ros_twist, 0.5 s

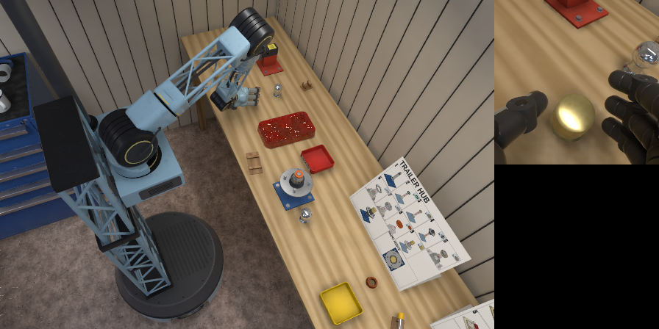R 674 385 915, 69 43 -58, 62 -76 17, 63, tips 0 -44 176, 30 42 178, 0 42 178, -30 42 178. Base. Camera 73 -709 2212, 26 46 -85, 89 -45 3

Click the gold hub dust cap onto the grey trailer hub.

twist: {linear: {x: 0.002, y: 0.000, z: -0.044}, angular: {x: -0.01, y: 0.00, z: 0.00}}
gripper: {position: 0.064}
thumb: {thumb_x: 0.000, thumb_y: 0.000, thumb_z: 0.000}
index: {index_x: 0.000, index_y: 0.000, index_z: 0.000}
middle: {middle_x: 0.000, middle_y: 0.000, middle_z: 0.000}
ring: {ring_x: 0.000, ring_y: 0.000, ring_z: 0.000}
cmd_vel: {linear: {x: 0.000, y: 0.000}, angular: {z: 0.000}}
